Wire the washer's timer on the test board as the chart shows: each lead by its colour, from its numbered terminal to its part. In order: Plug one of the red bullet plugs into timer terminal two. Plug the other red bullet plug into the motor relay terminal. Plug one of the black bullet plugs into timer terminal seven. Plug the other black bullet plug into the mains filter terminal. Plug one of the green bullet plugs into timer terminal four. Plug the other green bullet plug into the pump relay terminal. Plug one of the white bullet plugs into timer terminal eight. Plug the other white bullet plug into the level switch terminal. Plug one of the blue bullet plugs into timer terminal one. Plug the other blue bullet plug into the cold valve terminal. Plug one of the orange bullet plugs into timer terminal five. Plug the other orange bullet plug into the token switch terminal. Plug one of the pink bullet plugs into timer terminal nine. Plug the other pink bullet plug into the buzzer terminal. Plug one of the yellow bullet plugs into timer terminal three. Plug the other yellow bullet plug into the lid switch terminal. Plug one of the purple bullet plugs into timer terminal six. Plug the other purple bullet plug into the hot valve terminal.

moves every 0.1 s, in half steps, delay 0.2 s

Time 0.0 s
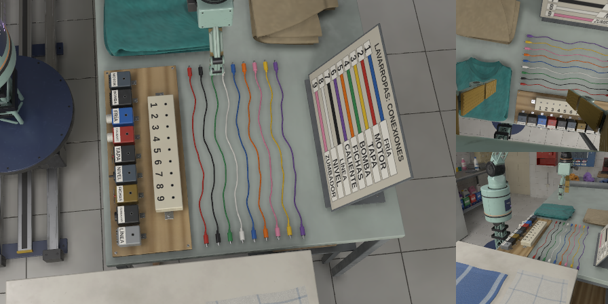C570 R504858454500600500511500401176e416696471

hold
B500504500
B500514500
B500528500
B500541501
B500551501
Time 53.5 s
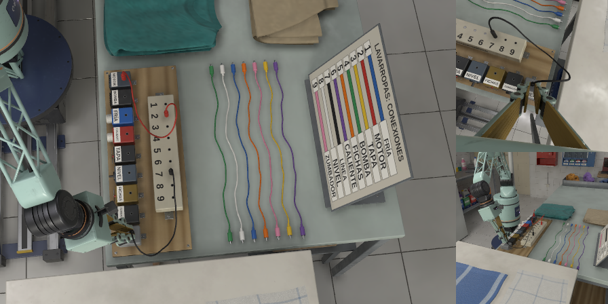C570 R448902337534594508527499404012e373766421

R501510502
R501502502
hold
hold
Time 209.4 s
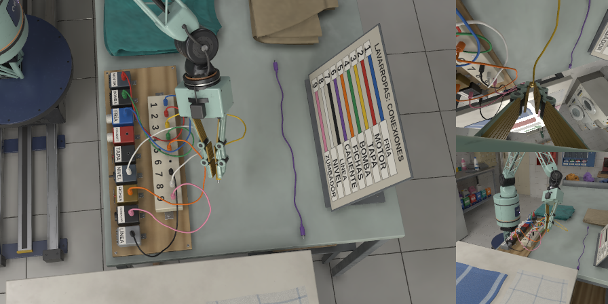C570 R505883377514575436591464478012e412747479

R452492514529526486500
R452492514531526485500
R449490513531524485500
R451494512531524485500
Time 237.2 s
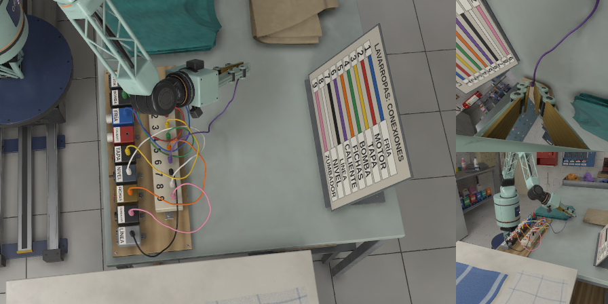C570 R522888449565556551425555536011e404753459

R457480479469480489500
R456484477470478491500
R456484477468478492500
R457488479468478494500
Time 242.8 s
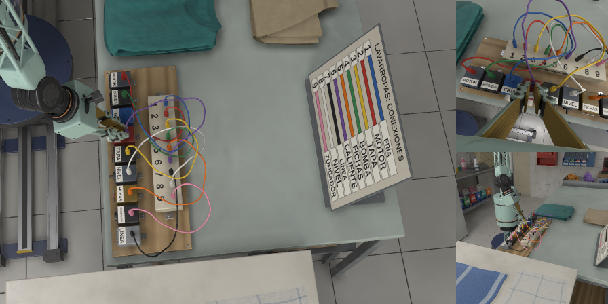C570 R440904409543590508519500402011e367731458

R500498500
hold
hold
R500498500500500500510
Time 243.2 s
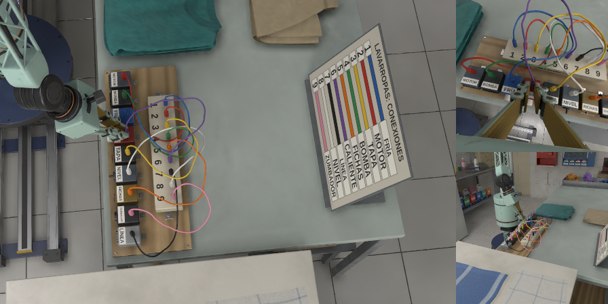C570 R440904409542590508519500402011e367731458

R500498500500500500509
hold
hold
R504484501
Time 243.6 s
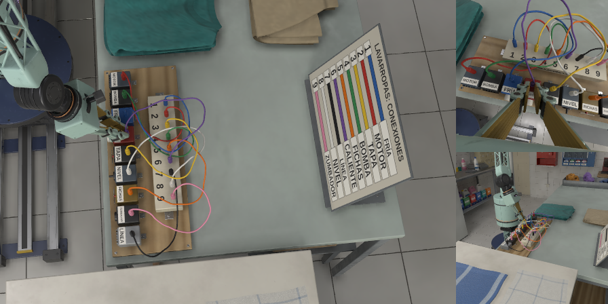C570 R440904409542590508519500402021e367731458

R509456501
R511424503499500498500
R507408502
R504398501501500497500
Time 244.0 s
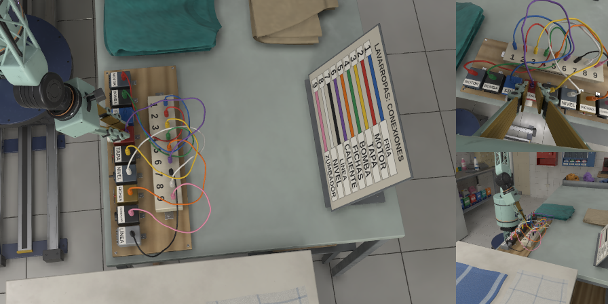C570 R442898409542590508519500402021e364727463

R504396501503500497500
R503396501504500499500
R502396499504498501500
R502396499503498503500
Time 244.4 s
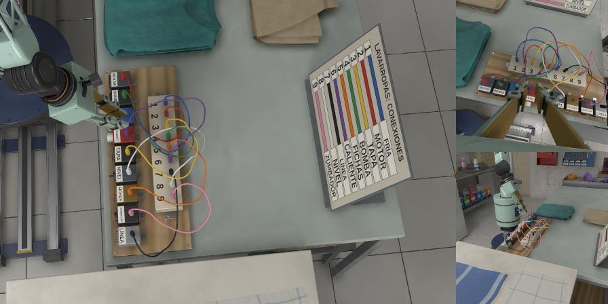C570 R443877409544590508518500402021e356719475

R501398497
R503408501501500502540
R500424500498500501540
R503448501498500501540
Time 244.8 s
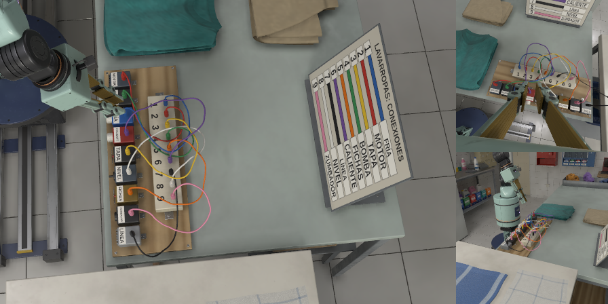C570 R443855409542590509519501402021e351713484

R502476499499498498540
R503498501501498497540
R500504500502500499532
hold
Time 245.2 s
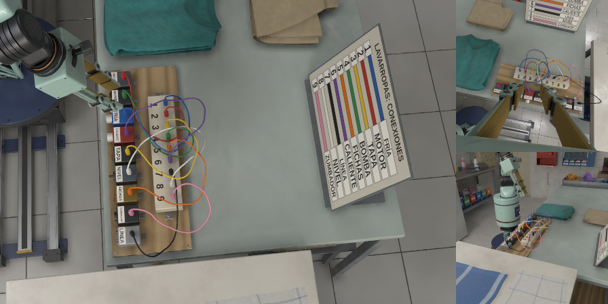C570 R443846409542591507519499402061e349712487

hold
hold
hold
hold
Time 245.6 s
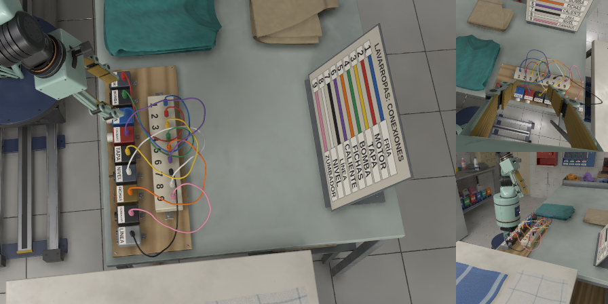C570 R443846409542591508519500402086e349712487

hold
hold
hold
hold
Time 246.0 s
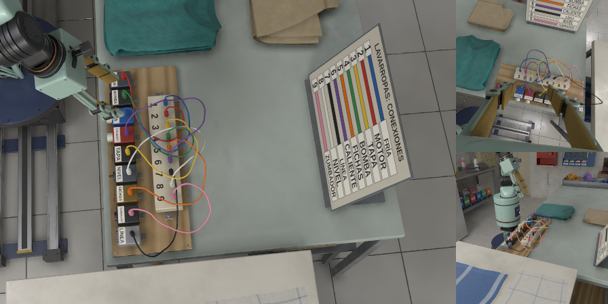C570 R443846409542591508519500402085e349712487

hold
hold
hold
hold
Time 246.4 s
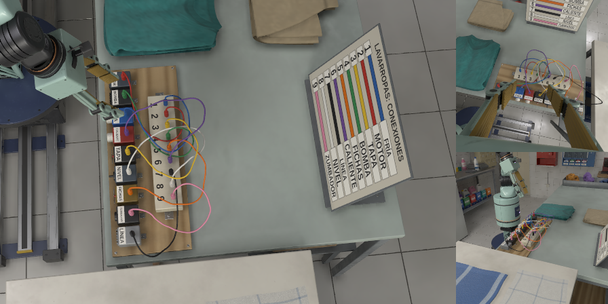C570 R443846409542591508519500402085e349712487

done
